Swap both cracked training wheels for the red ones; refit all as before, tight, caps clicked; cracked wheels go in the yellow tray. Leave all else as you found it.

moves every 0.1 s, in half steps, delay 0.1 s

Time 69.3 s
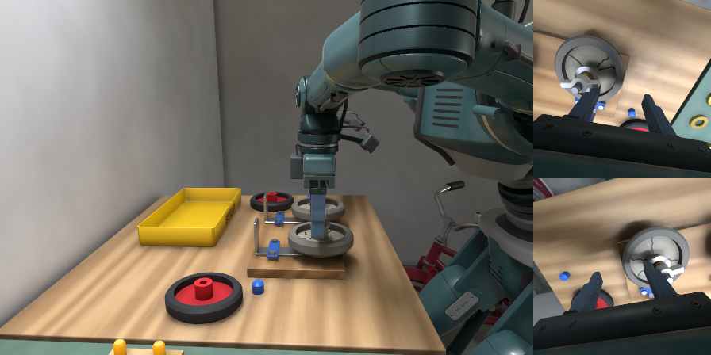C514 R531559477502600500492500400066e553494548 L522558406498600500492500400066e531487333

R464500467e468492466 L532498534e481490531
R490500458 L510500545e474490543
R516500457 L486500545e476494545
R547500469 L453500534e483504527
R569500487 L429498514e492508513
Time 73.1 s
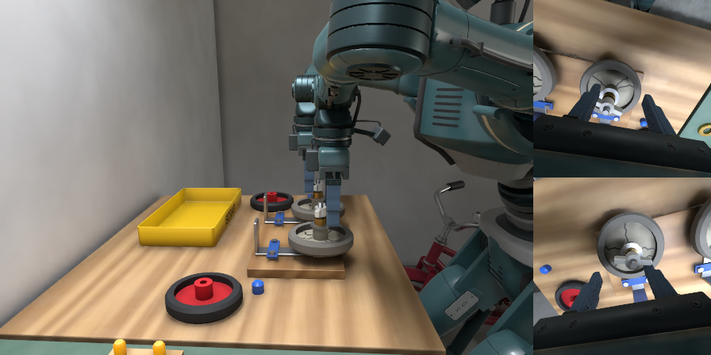C514 R525558468500600500490500401067e545492539 L528557415500600500490500401067e526486342

R564500513 L434498484
R539500534 L461498466e516498471
R510498545 L490500455
R487498547 L514500455
R453498534e516498516 L548500468
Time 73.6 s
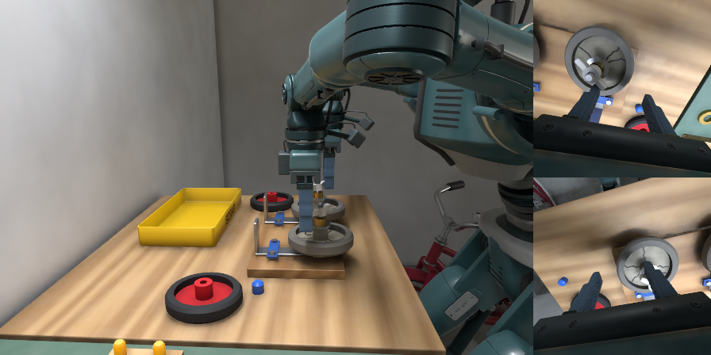C514 R535558474500600499490499400067e551492546 L517557408500600500490500400066e529487337

R431500513e490494490 L569500487
R437500488 L563500512
R461500466 L539500534
R487498455 L511498546
R513498453 L487500547
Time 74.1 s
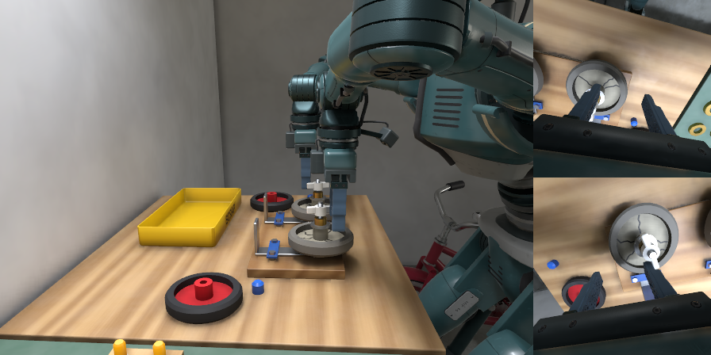C514 R522558473500600500490500400066e549492543 L530557410500600500490500400066e530486336

R547500466 L453500534
R569500487 L431500513
R563500512 L436498487e506500488
R541500532 L460498465
R513500545 L489498454
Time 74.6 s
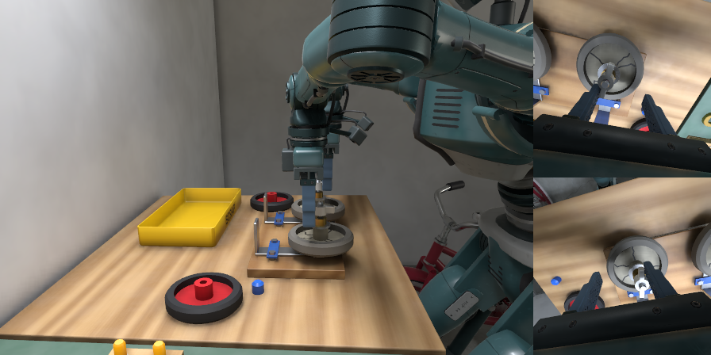C514 R535558469499600500490500400067e547491542 L518557413501600500490500401066e527486341

R487500547 L513500453
R453500534e515498514 L547500469
R430500516e493496493 L569500487
R439500487 L563500512
R463500465 L536500533
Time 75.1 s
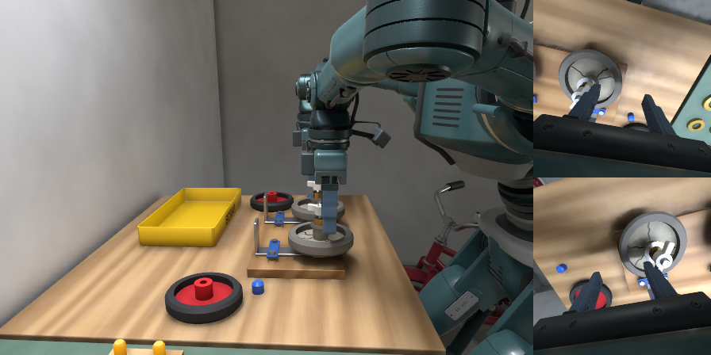C514 R525558477500600500490500400066e553492547 L527557406500600500490500400066e532486332

R494500455 L504500546
R518500453 L483500549
R517500458 L485500541
R507500468 L493500532
R511498477 L488500524
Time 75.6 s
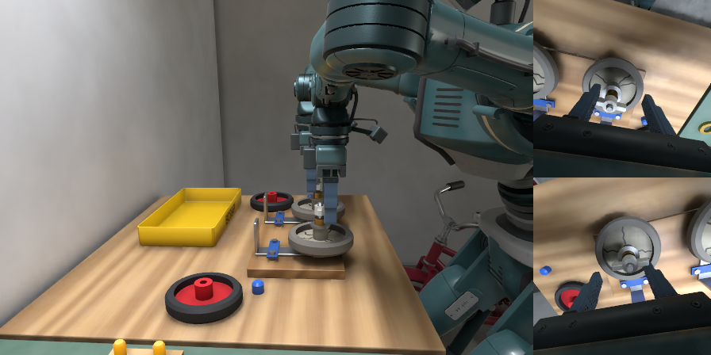C514 R525558465500600500490500400066e544491538 L528557417500600500490500400066e526486343

R521498485 L477498516
R517498490 L483498507
hold
L500500500
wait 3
R500502500500500500460 L500502500500500500460
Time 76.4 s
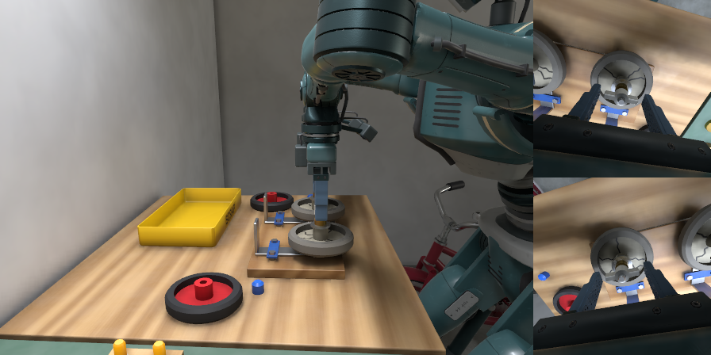C514 R528557462500600500490500400066e542491536 L524556420500600500490500400066e524486347

R500502500500500500460 L500502500500500500460
R500502500500500500460 L500502500500500500460
R500500500500500500460 L500500500500500500460
R500500500500500500490 L500500500500500500490
R500500500500500500490 L500500500500500500490
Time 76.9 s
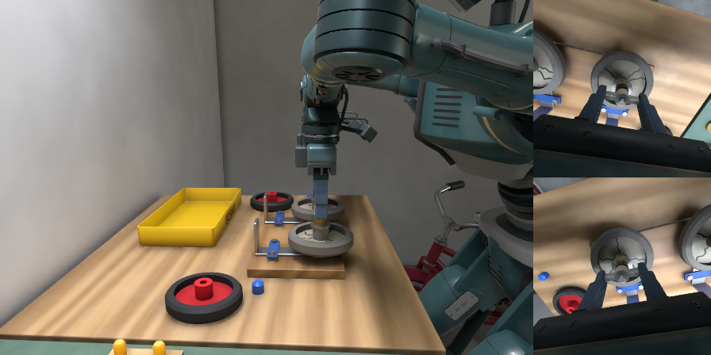C514 R528558462500600500490500400049e542491536 L524557420500600500490500400049e524486347

R500500500500500500490 L500500500500500500490
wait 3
R500478500 L500484500e504484499
R501454502 L502466499
R505444514e518468514 L502450496
R508448529e528470525 L501446487
R517466557 L504460465
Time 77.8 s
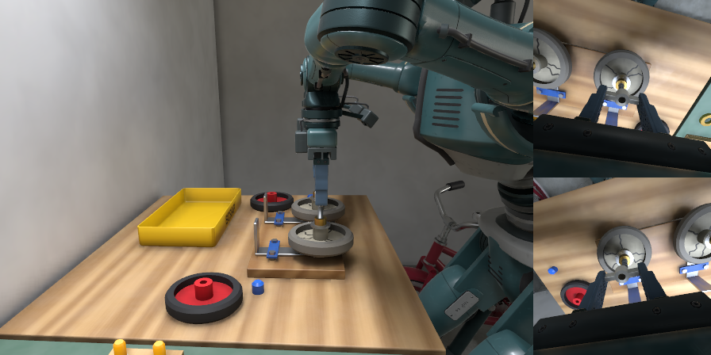C514 R529548465500600500490500400049e544487537 L525549420500600500490500400049e525482346

R521486584 L507478441
R523498597 L509490424
R525500600 L510498419
R527500599 L509510417
R524502598e601522555 L509520420e559524431
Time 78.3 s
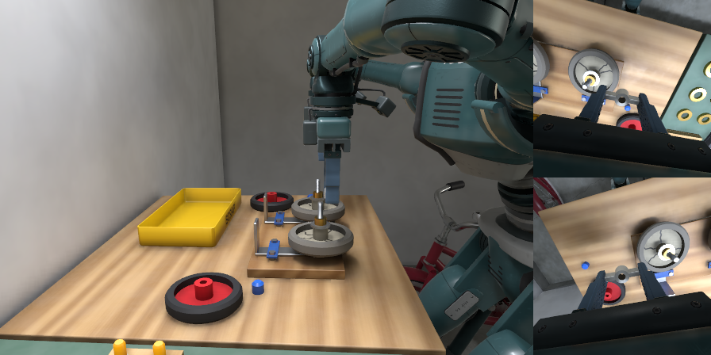C514 R535545488500600499490499400049e564489555 L527544401500600501490501400049e536483329

R523514597e602524545 L509540430e552528443
R523530590 L506558444
R518556573 L504572465
R511578553 L502580482
R505592528 L500584493
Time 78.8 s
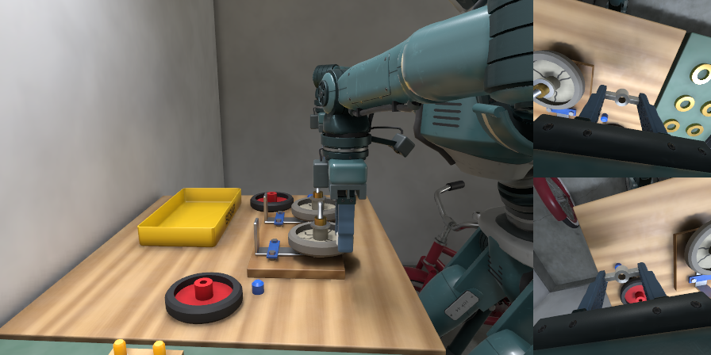C514 R540554512500600500490500400049e590498567 L529559386500600500490500400049e548492315

R500598510 L499584498
R500598503 L500576500e486524508
R500588500 L500564500e487520509
R500562500 L500544500e490512507
R500534500 L501524502e494508505
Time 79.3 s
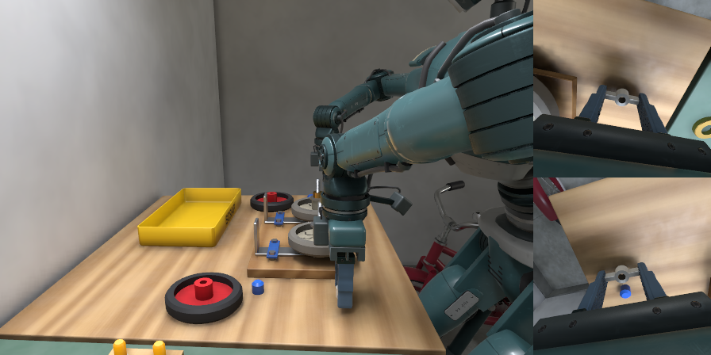C514 R541580514500600500490500400049e591504567 L529580386500600500490500400049e545500316

R500512500 L500508500
R499504498 L500504500
hold
hold
R500502500500502500517 L500502500500500500517
R499500498 L500500500
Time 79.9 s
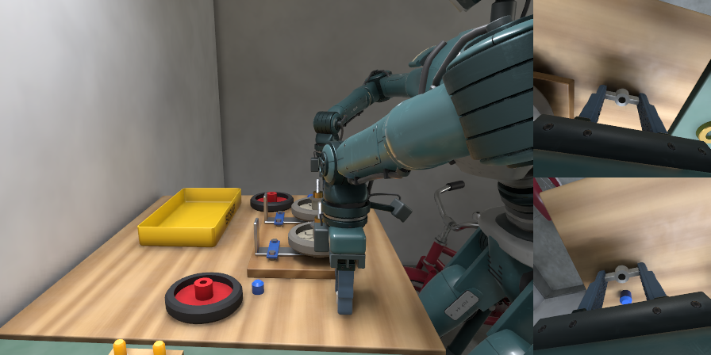C514 R541582514500600500490500400049e590505567 L529581386500600500490500400049e544501317

R499498498500500500500
R499494498 L500494500
R500474500 L500480500
R500450500500500500474 L500464500
R502424499 L500444500
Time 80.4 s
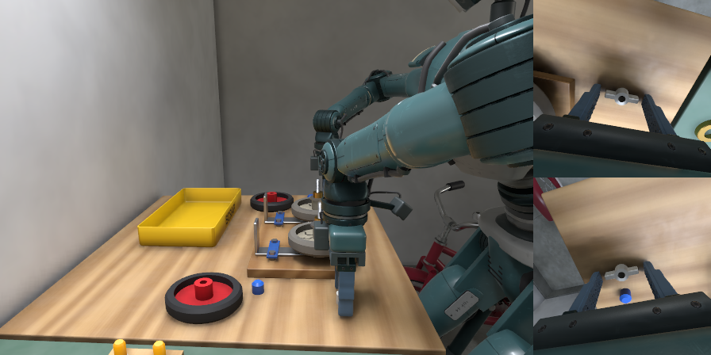C514 R541579514500600500490500401066e591504567 L529579386500600500490500400066e545500316

R499408496 L500426503500500500474
R497404482 L499418506
R491410464e468466493 L498420511
R484432440e434462484 L497428527e484462522
R479456419 L494438546e465458537
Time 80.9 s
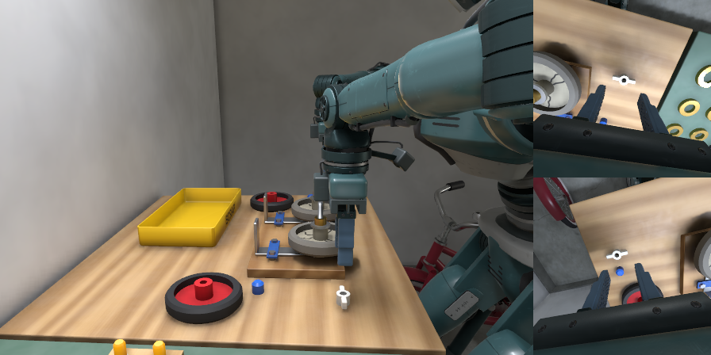C514 R540556510499600500490500401040e590498567 L528560387499600500490500400047e547493315

R477480406 L491456563e451464552
R474494403 L489474574e444470565
R476500402 L491488580
R476500402 L491496583
R476500402498500501500 L492506577502500499500
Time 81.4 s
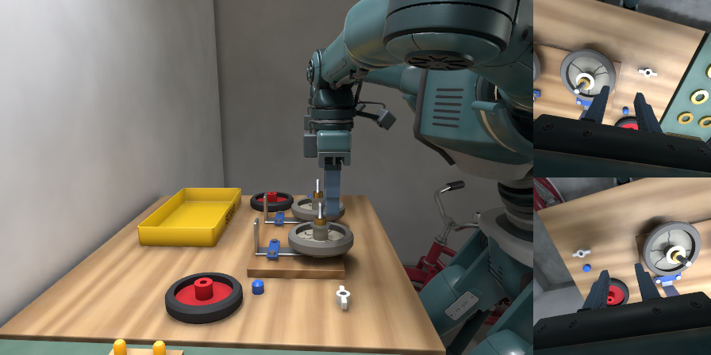C514 R534550485500600501490501401040e562490554 L526549404500600500490500400040e534484331

R477504406 L492514567
R482526427e443500438 L494534546
R488548452 L496552525
R494554477 L499550508e490516517
R496548495498500501460 L500538503501500502460e495512506
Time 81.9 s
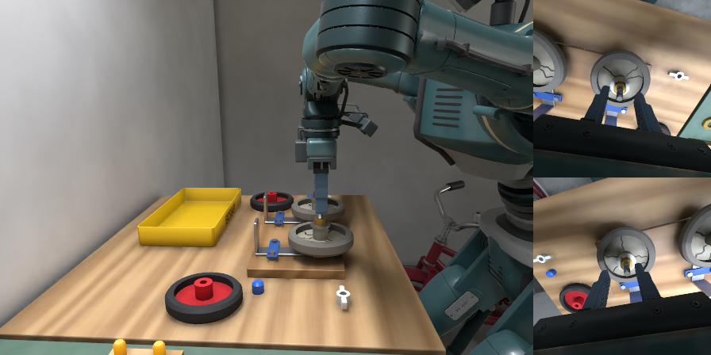C514 R529555463500600501490501401040e543490536 L524556420500600500490500400040e524486346

R498530501 L500520500
L502508499
R500502500
hold
hold
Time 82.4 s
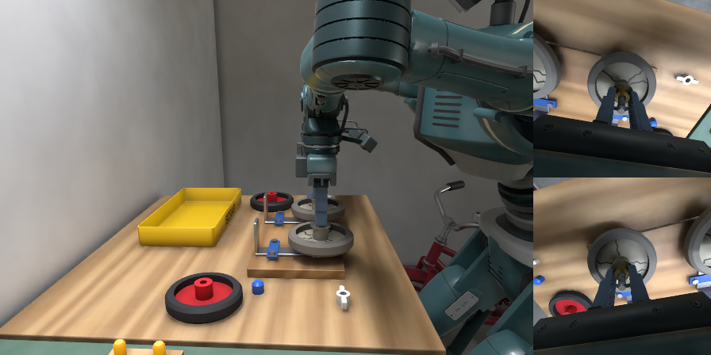C514 R528562463500600500490500401021e542493535 L524561420500600500490500400021e523488347

R500480500 L500478500
R502456499 L500454500
R503434500 L499434498
R502426506 L495428494
R511444529 L483444473
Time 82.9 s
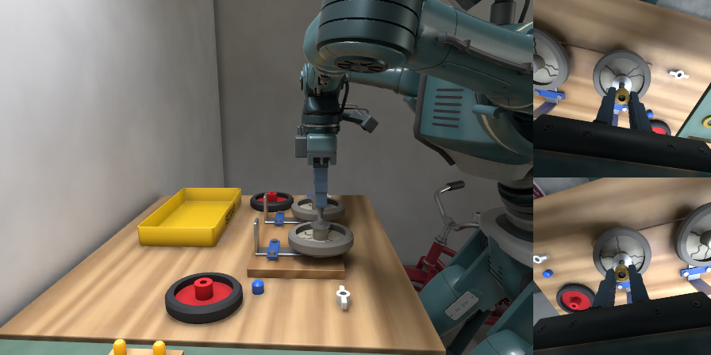C514 R528551463499600500490500401021e543489536 L524550420500600501490501400021e525484346

R520468552 L468466449
R525486573e560498563 L455486431e534504441
R529500585e573508571 L450500420e539510438
R531522584e577520565 L450518420
R528542576502500499500 L452536426
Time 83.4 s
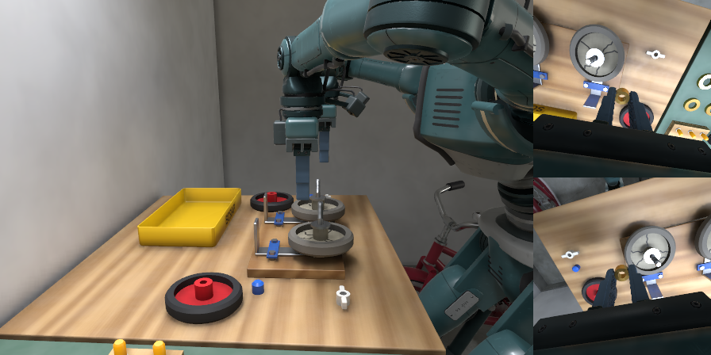C514 R535546480499600499490499401021e557487550 L514544403500600501490501400021e533483332

R519564558 L463560442
R512580538 L476580460
R506590518 L489592481
R502592506 L495596494
R498590501 L499592498e487532512
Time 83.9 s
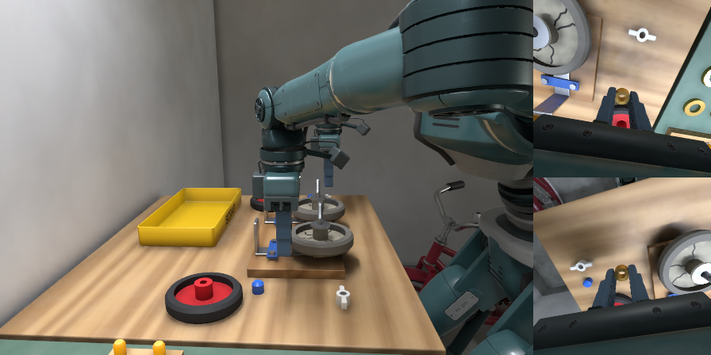C514 R539566492500600500490500400021e569498559 L507564392500600500490500400021e537493324

R500580500e485526493 L500584500
R500554500e489516495 L501558502500500500500e492516503
R500528500 L500532500e493512507
R500512500 L500512500e498508501
hold
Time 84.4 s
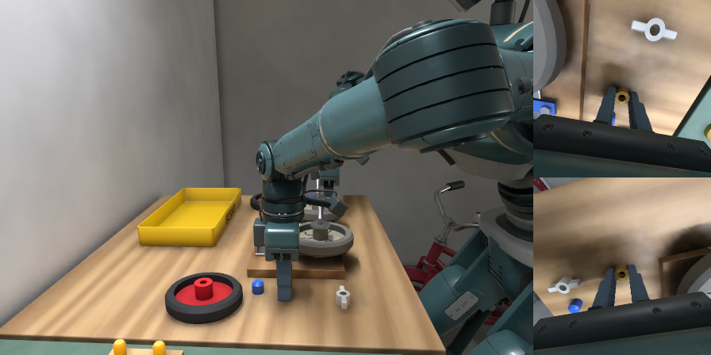C514 R539581492500600500490500400021e567505558 L506581392500600500490500400021e534500327

hold
R498502501500500500519 L501502502500500500519
R498500501 L501500502
R499498498
R499492498 L500494500
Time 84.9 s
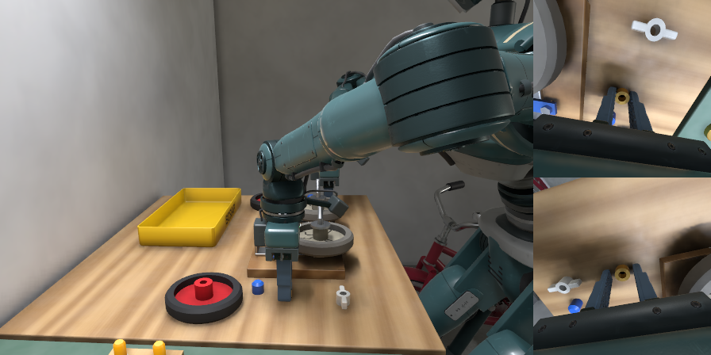C514 R539582492500600500490500400039e567505558 L506581392500600500490500400021e534500327

R500472500 L500472500
R500448500500500500513 L500446500500500500532
R502424499 L501420502
R499406496 L504402505
R493402480 L512400521
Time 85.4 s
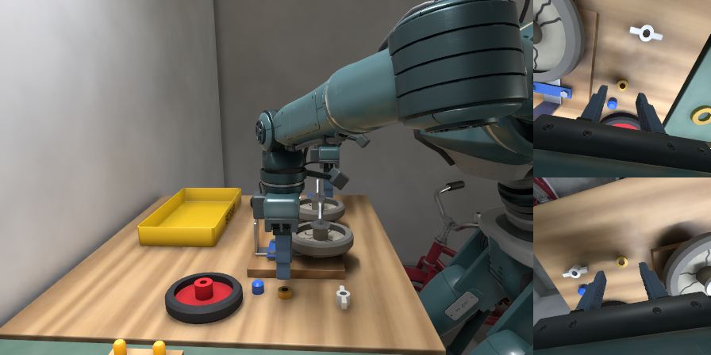C514 R539568491500600500490500400053e568501559 L507567392500600500490500400050e536496325

R486412461e464452474 L524410540e491454521
R479436436e437454454 L538438564e476458539
R470460418e419466435 L550464580e465468555
R465482407e415478423 L556486588e460478564
R466502409 L554502585e460488571
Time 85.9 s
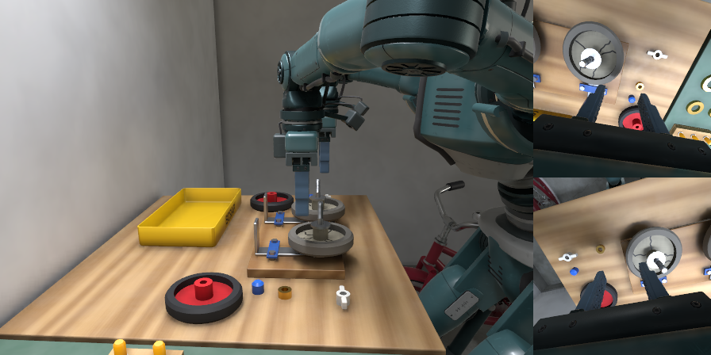C514 R533550476500600500490500400053e556490550 L516549407500600500490500400053e532485333

R475530432 L542530566e466504559
R485556459 L526554543e473520541
R493562483 L512562521e483524524
R496554495498500501460 L504554505502500499460e491524511
R500532500498500501460 L500534500500500500460e494520499
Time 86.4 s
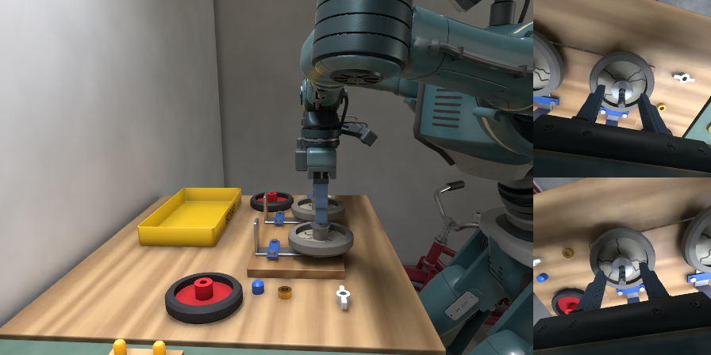C514 R528561463500600500490500400053e542492535 L525560420500600500490500400052e524487347

R501512502500500500460 L499512498500500500460e499506498
R501502502500500500460 L499502498500500500461e500500497
R500500500
L500500500
hold
hold
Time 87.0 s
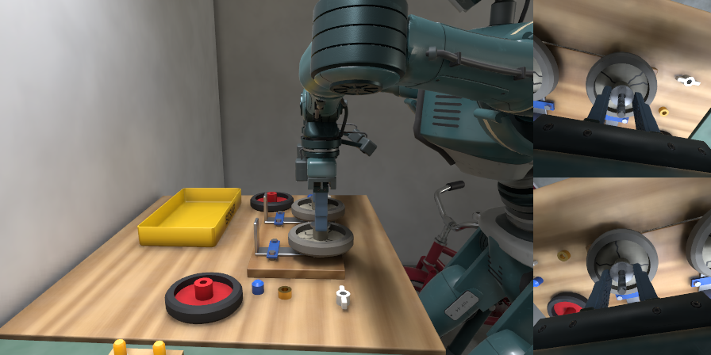C514 R528564463500600500490500400035e542495535 L524563420500600500490500400035e523489348

hold
R500478500 L500478500
R500454500 L500454500
R501432502 L500432500
R502424506 L499424496
R502440526 L493440473
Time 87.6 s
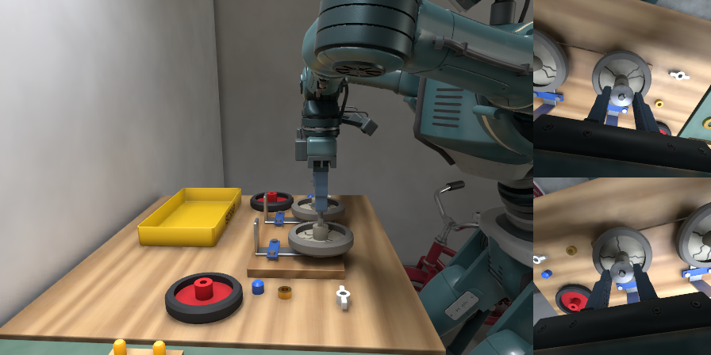C514 R528552463500600500490500400035e543490536 L524551420500600500490500400035e524485346

R500464554 L489464447
R499484577 L482486424
R498500590e567510565 L480500411e550512419
R499520592e569518561 L480518411e551520427
R499536584e563528553 L483536418e548530436
